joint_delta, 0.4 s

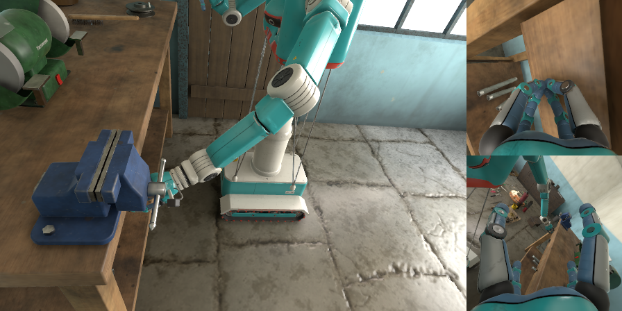R joints 38 22 -7 111 106 -84 51, 382 -64 356, -23 96 -19, 97 23 0, 126, tips 0 -73 123, 72 0 123, 0 72 123, -72 0 123. L joints 35 66 -78 58 -49 -33 3, 553 664 21, 87 37 -31, 9 51 85, 4, tips 0 9 124, 5 0 123, 0 -8 124, -6 0 124. Torso joints 416. Camera 389 1107 609, -13 -73 -67, -99 7 12

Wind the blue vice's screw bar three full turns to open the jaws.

R498500500501499500499500 L458662468772710393388622t500563499i567500500m500436500r434500500 T501
